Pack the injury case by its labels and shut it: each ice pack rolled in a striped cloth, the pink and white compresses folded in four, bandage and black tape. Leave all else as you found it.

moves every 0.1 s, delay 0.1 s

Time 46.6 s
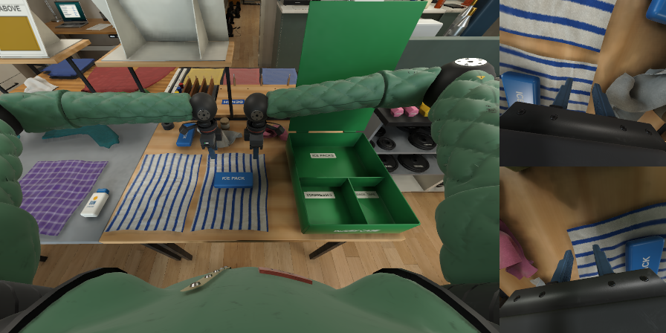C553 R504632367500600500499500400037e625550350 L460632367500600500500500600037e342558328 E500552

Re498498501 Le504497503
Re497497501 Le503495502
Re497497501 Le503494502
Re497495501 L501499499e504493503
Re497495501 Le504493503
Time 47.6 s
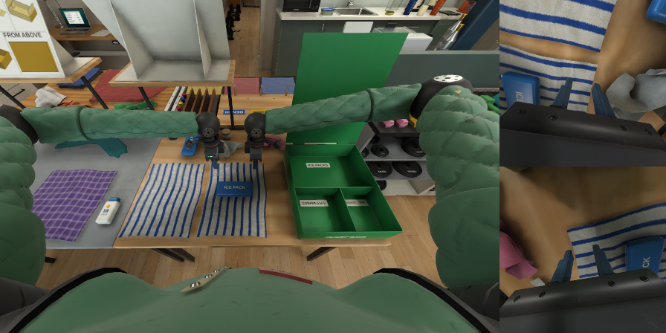C552 R504649367501600500499500400037e624560351 L460649367500600500500500600037e344567328 E500552

Re495492501 Le505489503
Re495493501 Le505490503
Re495494501 Le505492502
Re495493500 Le505491502
Re495493500 Le506490502
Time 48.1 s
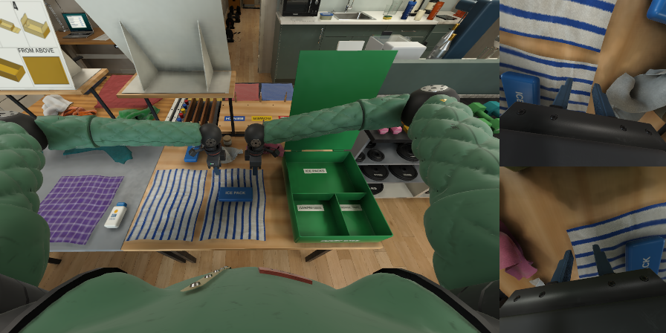C553 R504661367501600500499500400037e622567351 L460661367500600500500500600037e345572328 E500552

Re495492500 Le506490503
Re495492500 Le506490502
Re494492500 Le506490502
Re495494500 Le506491502
Re495495500 L501498499e505493502
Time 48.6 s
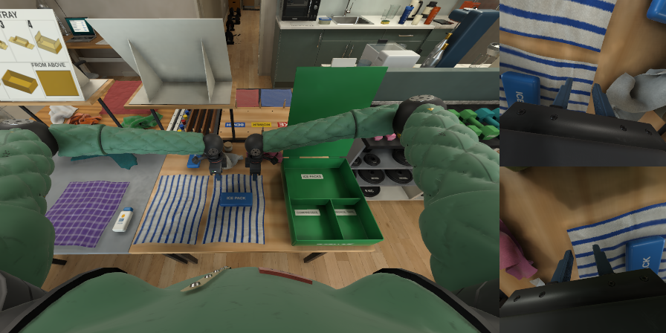C552 R504674367500600500499500400037e620574350 L460674367500600500500500600037e347578328 E500552

Re495496500 Le505494502
R500498499
Re496497501 Le505495503
Re496496501 Le505495503
L501496500
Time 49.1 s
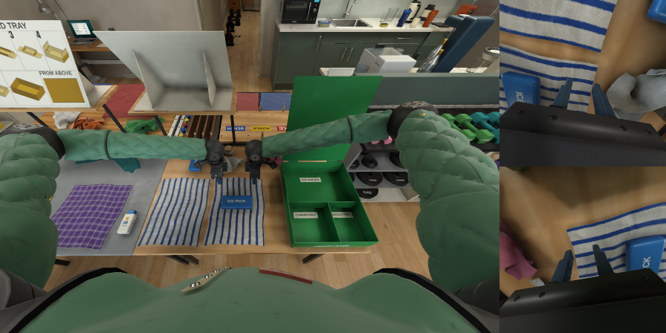C553 R504680366501600500499500400037e619578350 L460680366500600499500501600037e348581329 E500552

Re498500500 Le504500502
hold
hold
hold
hold
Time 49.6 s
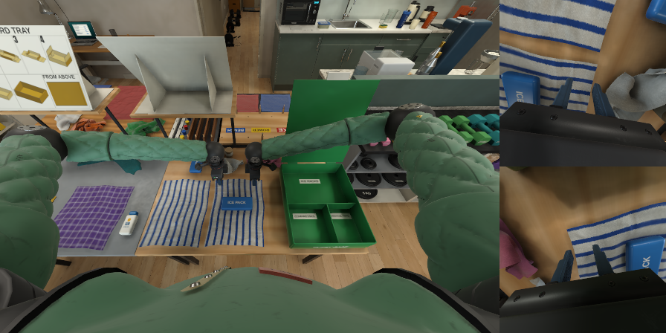C552 R504683366500600500499500400037e619579350 L460683367500600500500500600037e349583329 E500552

R501500499500499500500 L501501498
R501503498 L501504498
R501507497 L501507498
R501509497 L501508498
R501509497 L501509497
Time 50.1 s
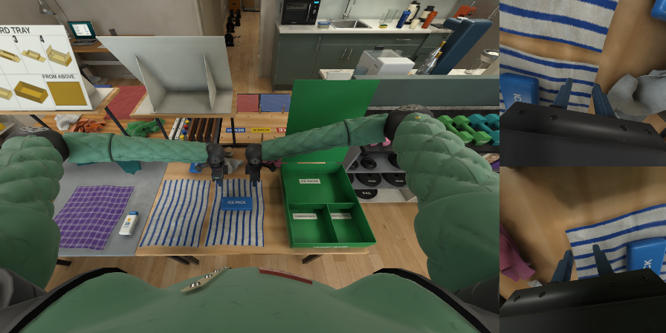C552 R504685366500600500500500400037e618580350 L460685366500600500500500600037e349584328 E500552

R501507497 L501507498501500500500
R501505497 L501505498
R501503498 L501503498
R501501498
hold
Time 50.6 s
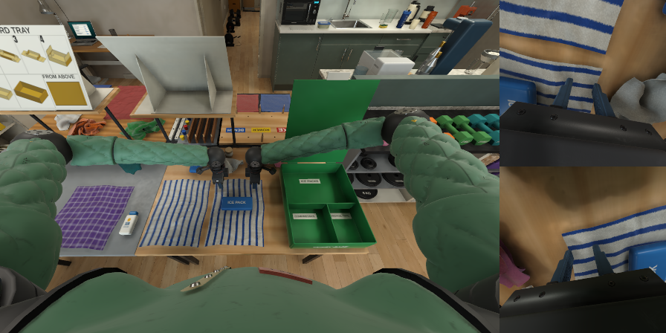C552 R504689365500600500500500400037e618583349 L460689365500600500500500600037e350586328 E500552

L501499499
R501499499
hold
R501501499 L501500499
R501502499 L501502499
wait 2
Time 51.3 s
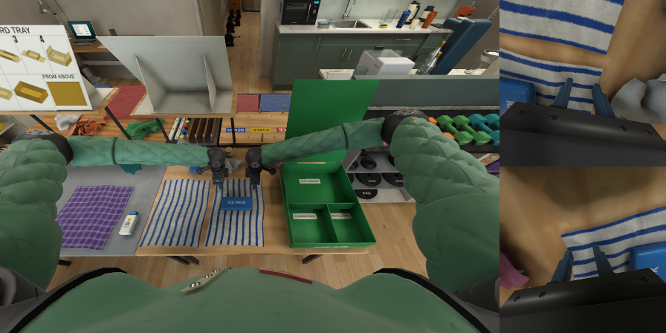C552 R504690365500600500500500400037e618583349 L460690366500600500500500600037e350587328 E500552

hold
R501500496500500501490 L500500496500500500490
R501500493500500501490 L500500493500500500490
R501500494500500500490 L501500494500500500490
R501500497500500500490 L501500497500500500490
hold
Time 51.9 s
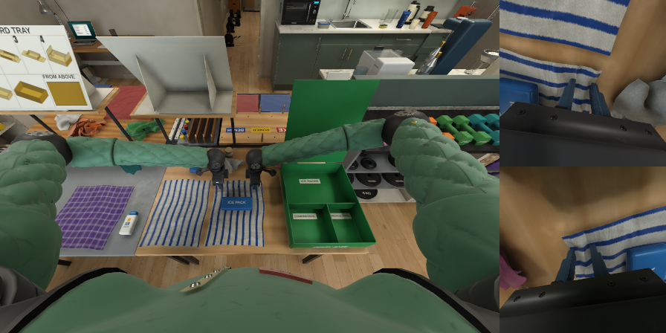C552 R504690364500600500500500400028e618584349 L460690364500600500500500600027e349587328 E500552

L500500499
hold
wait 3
R501500496500499500490 L500500496500500500490
R501500493500499500490 L500500493
R501500494500500500490
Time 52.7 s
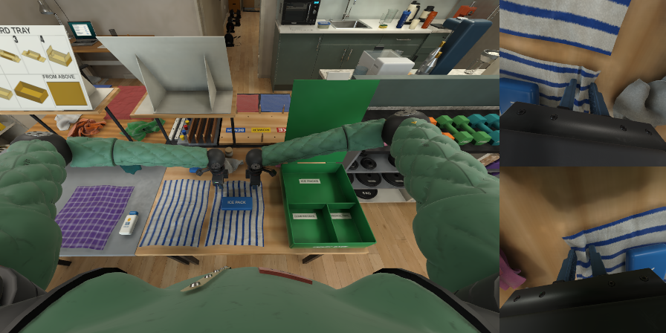C552 R504690363500600500501500400024e618584349 L460690363500600500501500600021e349587327 E500552

L501500497500500500497
hold
R501500499500500500497
hold
hold
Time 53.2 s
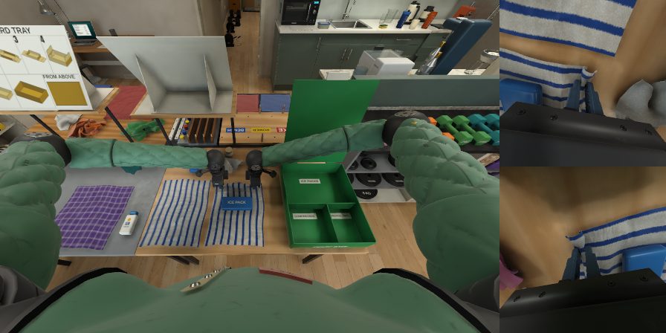C552 R504690362500600500500500400012e619584349 L460690363500600500500500600011e349587327 E500552

R501500498500500500494 L500500498500500500494
R501500497500500500494 L500500497500500500494
R501500497 L500500496
R501500497
L501500497
